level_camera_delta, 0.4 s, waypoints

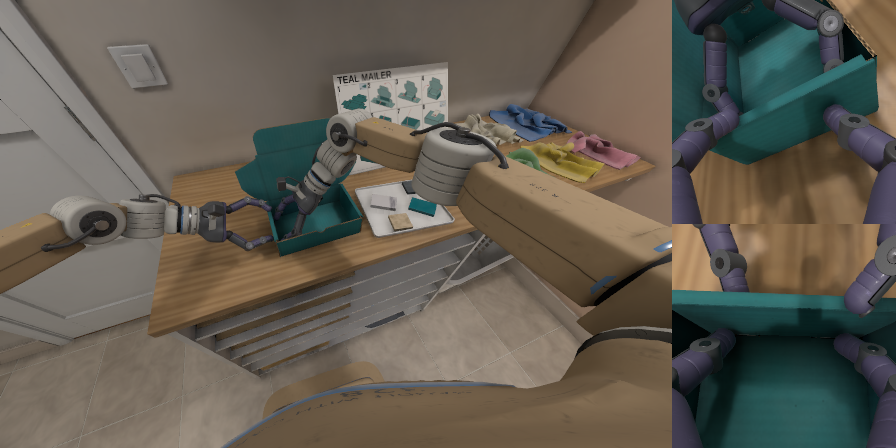R -143 452 377, -62 75 -23, -36 0 93, 73, tips 0 -44 146, 0 45 147. L -171 423 366, 81 47 35, 15 41 -90, 62, tips 0 37 146, 0 -41 146. Base. Camera 481, 0 76 65, 100 0 0

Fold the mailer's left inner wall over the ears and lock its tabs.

R500503500500501501499t500499500i500500500 L504511502500498500499t500502501i500503501 B500500500
